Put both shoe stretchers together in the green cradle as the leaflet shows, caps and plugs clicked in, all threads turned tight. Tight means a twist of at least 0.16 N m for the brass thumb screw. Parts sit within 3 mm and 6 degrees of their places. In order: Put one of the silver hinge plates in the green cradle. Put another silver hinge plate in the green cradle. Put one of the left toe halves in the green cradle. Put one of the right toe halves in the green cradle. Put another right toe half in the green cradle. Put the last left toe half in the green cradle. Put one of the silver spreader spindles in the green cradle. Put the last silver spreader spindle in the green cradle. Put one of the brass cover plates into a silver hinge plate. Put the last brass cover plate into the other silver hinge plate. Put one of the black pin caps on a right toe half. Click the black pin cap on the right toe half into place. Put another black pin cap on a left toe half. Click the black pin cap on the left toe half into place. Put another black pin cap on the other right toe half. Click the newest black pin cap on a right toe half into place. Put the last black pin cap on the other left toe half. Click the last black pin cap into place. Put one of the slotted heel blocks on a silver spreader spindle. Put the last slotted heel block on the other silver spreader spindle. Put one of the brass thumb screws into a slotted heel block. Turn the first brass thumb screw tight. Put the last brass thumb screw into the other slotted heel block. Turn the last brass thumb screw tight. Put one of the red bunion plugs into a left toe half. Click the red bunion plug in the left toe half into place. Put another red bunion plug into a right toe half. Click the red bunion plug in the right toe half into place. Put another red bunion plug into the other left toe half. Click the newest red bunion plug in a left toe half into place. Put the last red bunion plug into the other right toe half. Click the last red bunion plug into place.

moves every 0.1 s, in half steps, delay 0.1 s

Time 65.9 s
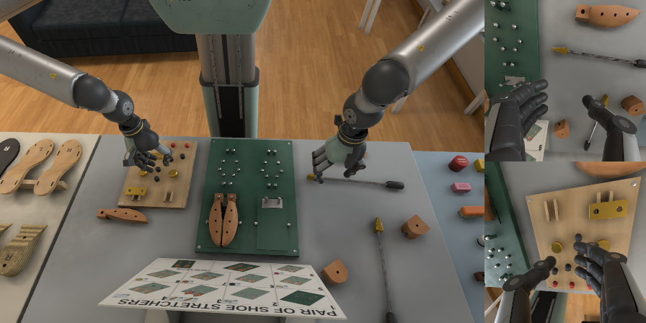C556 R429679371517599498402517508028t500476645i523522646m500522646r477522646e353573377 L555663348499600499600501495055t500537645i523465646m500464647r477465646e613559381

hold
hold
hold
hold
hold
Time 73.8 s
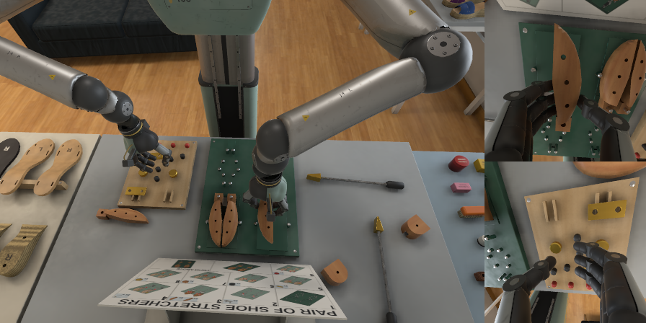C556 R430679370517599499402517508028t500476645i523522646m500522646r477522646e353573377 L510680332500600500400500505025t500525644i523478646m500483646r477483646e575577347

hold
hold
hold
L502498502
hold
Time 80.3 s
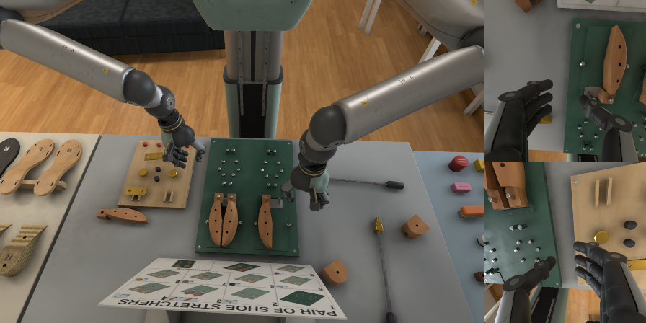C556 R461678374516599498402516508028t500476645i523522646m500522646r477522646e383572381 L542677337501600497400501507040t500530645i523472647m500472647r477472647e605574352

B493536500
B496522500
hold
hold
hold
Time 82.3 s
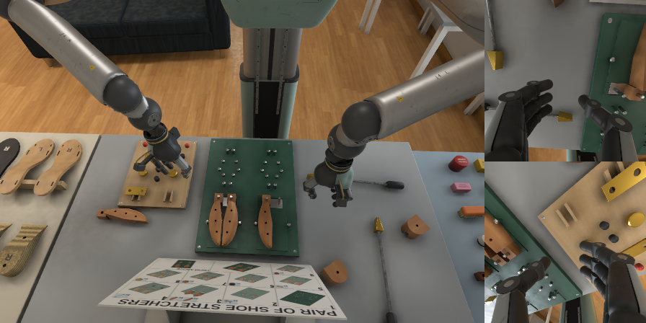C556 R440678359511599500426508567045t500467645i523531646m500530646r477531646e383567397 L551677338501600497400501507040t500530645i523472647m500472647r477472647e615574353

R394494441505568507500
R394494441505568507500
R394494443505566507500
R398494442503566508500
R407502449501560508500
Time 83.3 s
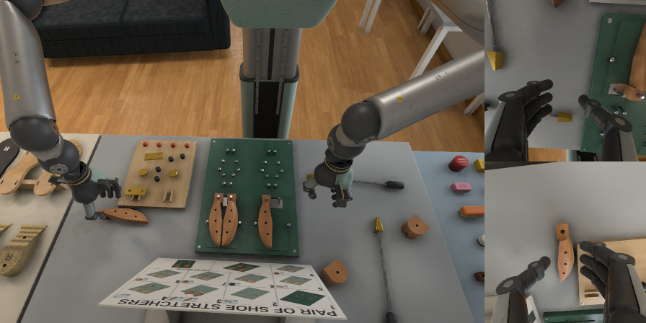C556 R399682336501600500507500600046t500467645i523531646m500531646r477531646e384568395 L551677338501600497400501507040t500530645i523472647m500472647r477472647e615574353

hold
hold
hold
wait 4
R504496503
hold
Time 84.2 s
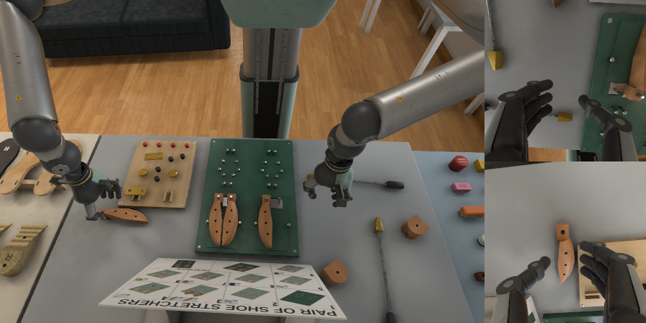C556 R399682336501600500507500600046t500467645i523531646m500531646r477531646e384568395 L551677338501600497400501507040t500530645i523472647m500472647r477472647e615574353

R504496501
hold
hold
R502514502
R504530503
R504540503
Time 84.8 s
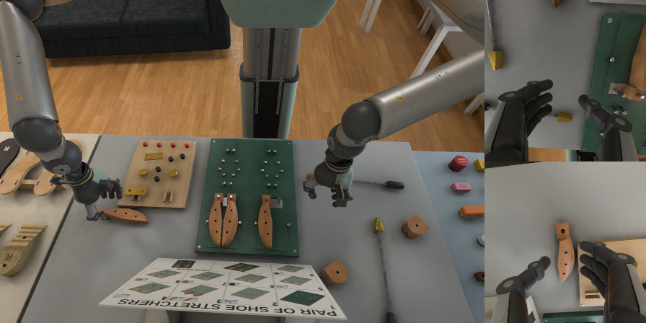C556 R399685336501600500507500600046t500467645i523531646m500531646r477531646e385569394 L551677338501600497400501507040t500530645i523472647m500472647r477472647e615574353

R502540500
R501532496
R503518490
R502506482
R501498478
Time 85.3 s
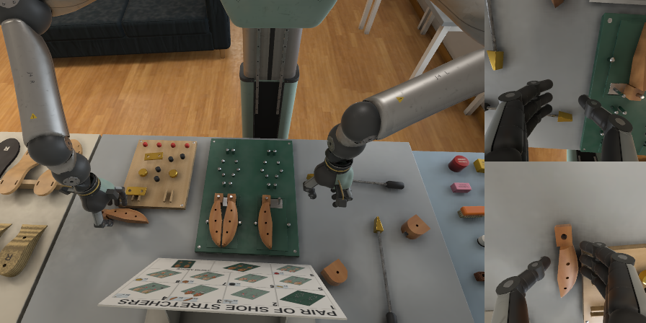C556 R399693334501600500507500600046t500467645i523531646m500531646r477531646e388573390 L551677338501600497400501507040t500530645i523472647m500472647r477472647e615574353

R501496478
R501498476
R499498476500500500500
R501498476
R501498476r500499501
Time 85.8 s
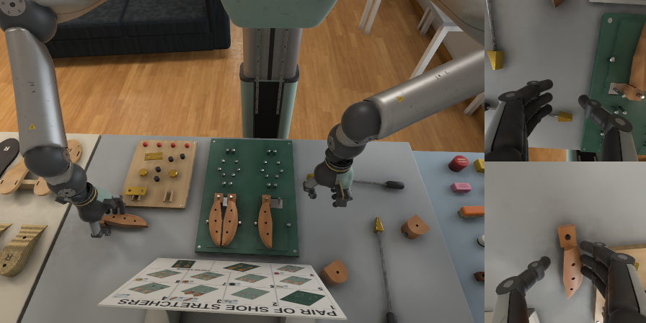C556 R399693327501600500506500600046t500467645i523531646m500531646r477532646e392575384 L551677338501600497400501507040t500530645i523472647m500472647r477472647e615574353

R501496478
R501486490r500498501
R502474500
R499456508r500499500
R501442510
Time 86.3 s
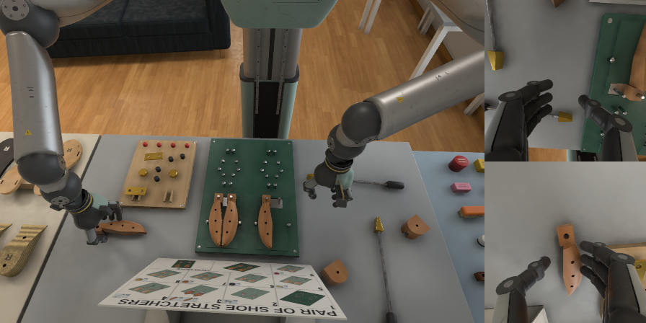C556 R399690323501600500506500600046t500467645i523531646m500531646r477531647e392572384 L551677338501600497400501507040t500530645i523472647m500472647r477472647e615574353

R501446510
R503458508
R503478506
hold
hold
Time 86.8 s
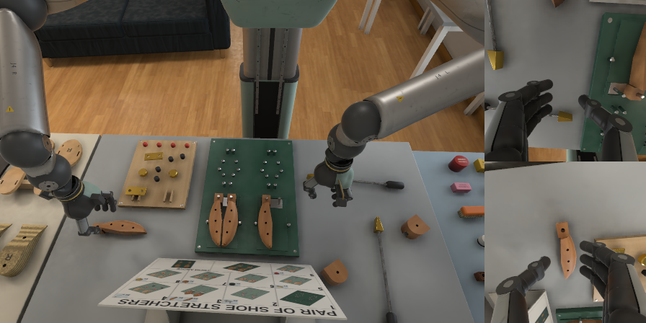C556 R399680324501600500506500600046t500467645i523531646m500531646r477530647e389568387 L551677338501600497400501507040t500530645i523472647m500472647r477472647e615574353

hold
hold
hold
hold
R500498502496498500500r500499499 L517494506500492500500
R499498504492498499500t500503500i500498500m500498500r500497499 L534486512500482500500
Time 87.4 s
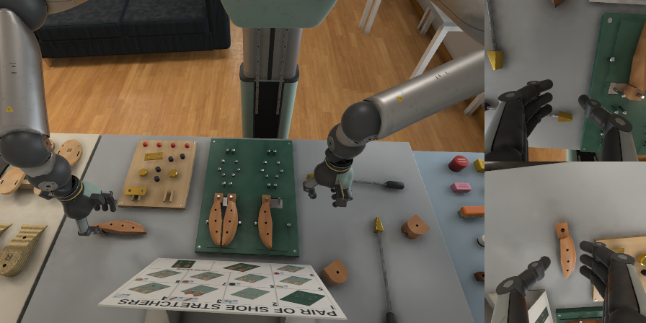C556 R398680324501600499506501600046t500467645i523531646m500531646r477530647e388568388 L552676338501600497400502505040t500530645i523472647m500472647r477472647e616574353

R499498506488498499500t500501500i500499500m500499500r500499500 L555476521500470502500
R497500508484496500500t500501500 L574470529500458502500
R493502511478494501500t500504500i500498500m500498500r500498500 L593464533500448502500e585470556
R493502511476492501500t500501500i500499500m500499500r500499500e474496548 L601460536500442502500e587456566
R493502509476492501500t500504500i500498500m500498500r500498500 L605456537502438502500e588460580
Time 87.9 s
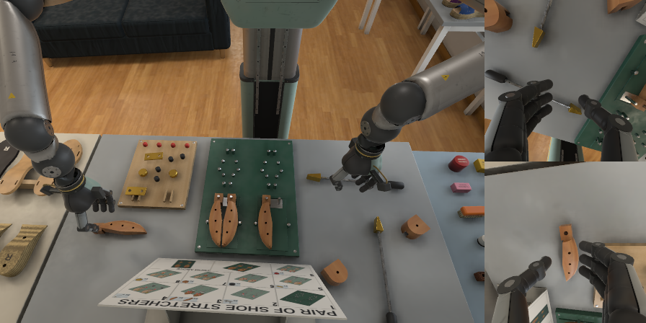C556 R397681326501599483501517599041t500470645i523529646m500529646r477528647e382568399 L573668345501600498407500463040t500530645i523472647m500472647r477472647e637567367

R495502507480494500500t500499500i500499500m500500501r500501500 L601460536502442502500e581474589
R495508507486496500500m500500501 L595468535502446502500e570484590
R497510504490498499500m500501500 L578478529502454500500e552492576
R498506502m500500499 L548500516502472500500e523498539
R500502502498500500500i500501500 L521518507500488500500
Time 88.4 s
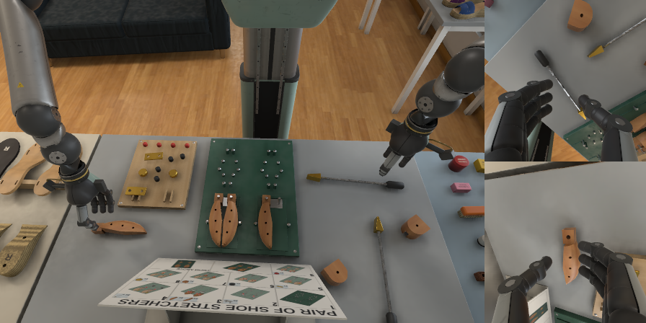C556 R396682327502596471498529596042t500469645i523528646m500529647r477529647e379568406 L596661353500600499432499427040t500530645i523472647m500472647r477472647e654563388

R500500500 L506516501
hold
hold
hold
hold
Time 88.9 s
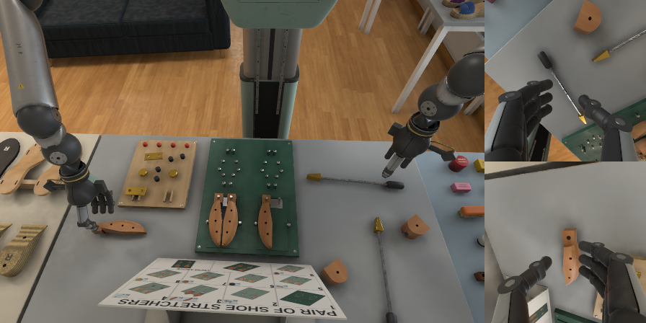C556 R395683326501596471498529596042t500469645i523529646m500529646r477529647e379568406 L596663352500600499433499426040t500530645i523472647m500472647r477472647e654563388

hold
hold
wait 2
R500500502
hold
R500500502
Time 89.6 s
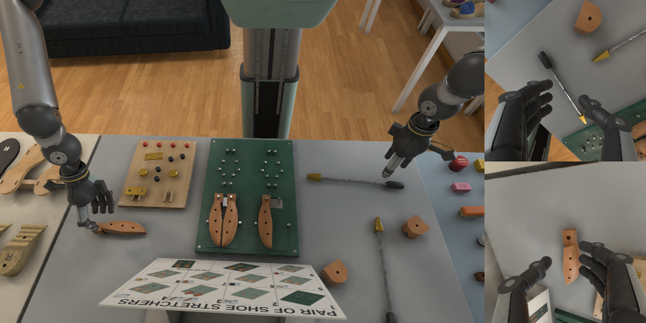C556 R395683326501596471498529596042t500469645i523529646m500529646r477529647e379569406 L596663352500600499433499426040t500530645i523472647m500472647r477472647e654563388

hold
hold
R500514500
R500530500
R500540502
R500542500
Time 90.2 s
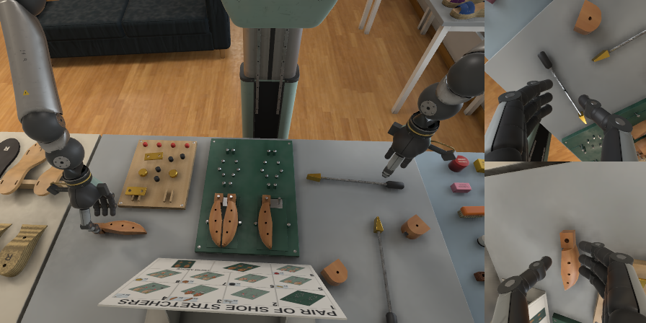C556 R395689326501596471498529596042t500469645i523529646m500529646r477529647e380571403 L596663352500600499433499426040t500530645i523472647m500472647r477472647e654563388

R502538502
R500528504
R500512502498498500500
hold
hold
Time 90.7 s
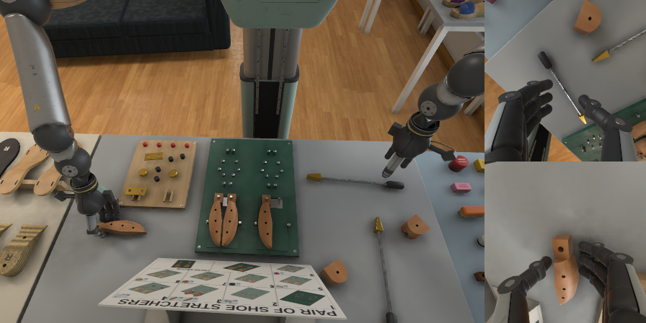C556 R395695326502596471497530596042t500469645i523529646m500529646r477529647e382574401 L596663352500600499433499426040t500530645i523472647m500472647r477472647e654563388

hold
hold
R502498502
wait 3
Rt500503500i500497500m500497500r500497500
Rt500504500i500495500m500496500r500495500
Rt500504500
Rt500504500i500495500m500496500r500495500
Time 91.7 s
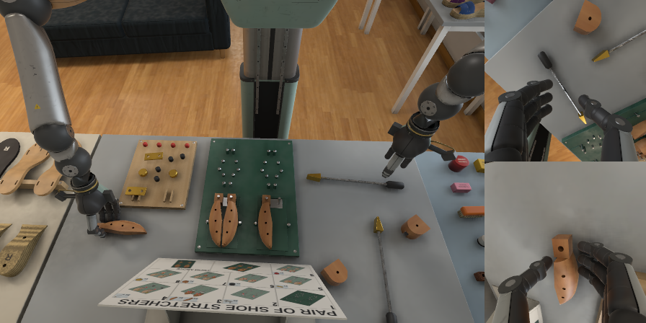C556 R395695326502596470497530595037t500472645i523526646m500526646r477526647e382574401 L596663352500600499433499426040t500530645i523472647m500472647r477472647e654563388

Rt500504500i500495500m500496500r500495500
Rt500504500m500496500r500495500
Rt500504500i500495500m500496500r500498500
Rt500499500i500495500m500496500r500500499
Rm500496500
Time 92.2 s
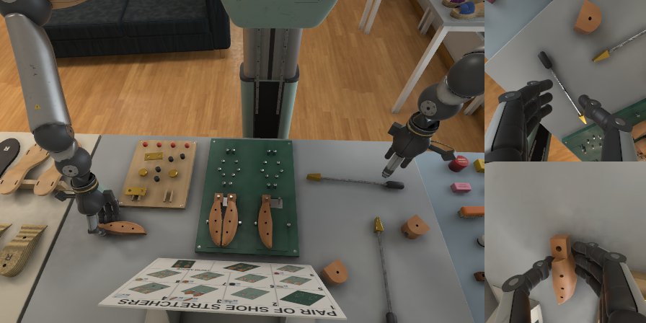C556 R395695326502596470497530595028t500476645i523520646m500521646r477522647e382574401 L596663352500600499433499426040t500530645i523472647m500472647r477472647e654563388

Ri500495500m500496501
Ri500495500m500496500
R502498504m500496500r500501500
Ri500495500m500495500
R500498502i500495500m500495500
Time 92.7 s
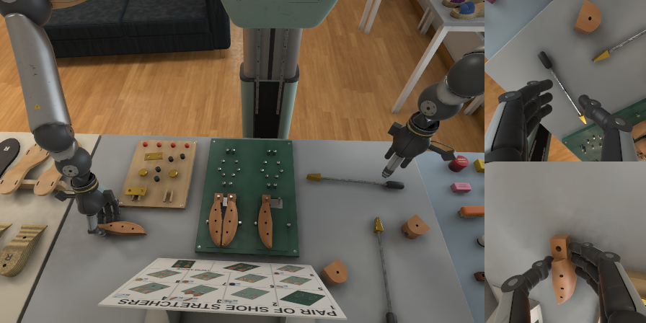C556 R396695326502596470497530595025t500474645i523513646m500516647r477523646e382574401 L596663352500600499433499426040t500530645i523472647m500472647r477472647e654563388

Ri500495500m500501500
Ri500495500m500501500
Rt500511497i500496498m500493498r500496499
Rt500523492i500490495m500487495r500490497
Rt500524491i500490495m500486495r500489497
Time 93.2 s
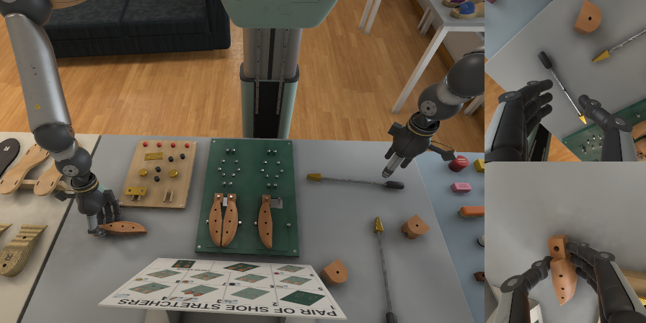C556 R396695326502596470497530595022t500474645i523510647m500514647r477522646e382574401 L596663352500600499433499426040t500530645i523472647m500472647r477472647e654563388

Rt500520492i500490495m500488495r500492498
R500490502t500520493i500488495m500486495r500491498
R500474502
R502456502500502500500t500520492i500487494m500485494r500490497
R506442503t500521492
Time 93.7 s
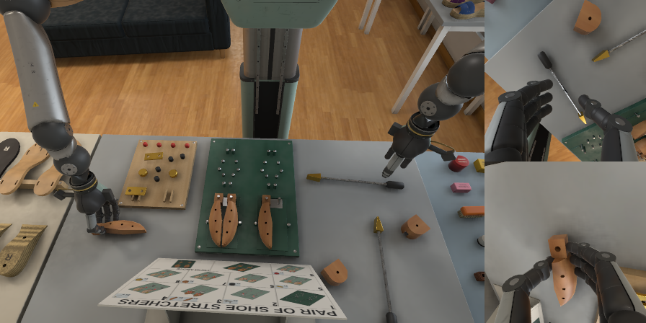C556 R395692326502596470497530595019t500477644i523510647m500514647r477521646e380572403 L596663352500600499433499426040t500530645i523472647m500472647r477472647e654563388

R514432502502506500500t500523490i500485493m500483493r500488496
R531430506502510498500t500526488i500484492m500482492r500487495e493472509
R557438507503520496500t500527488m500481492r500486495e501476492
R584454508505530495500i500483492
R608472509507538495500
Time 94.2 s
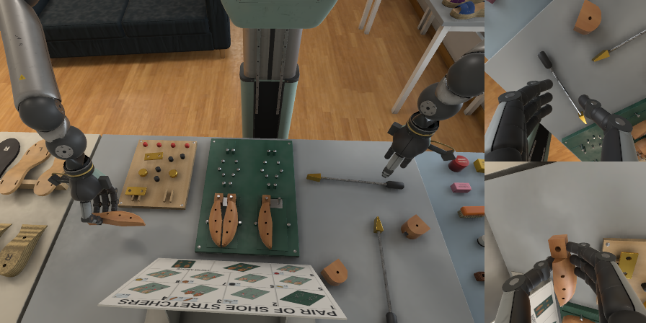C556 R405675327500596472510527596019t500478644i523510646m500514647r477520646e379566404 L596663353500600499433499426040t500530645i523472647m500472647r477472647e654564388

R624486511509544493500
R630496512507546493500
R630498512507548495500e561514406
R633498514507548495500e574512400
R631498514506548497500e585516403
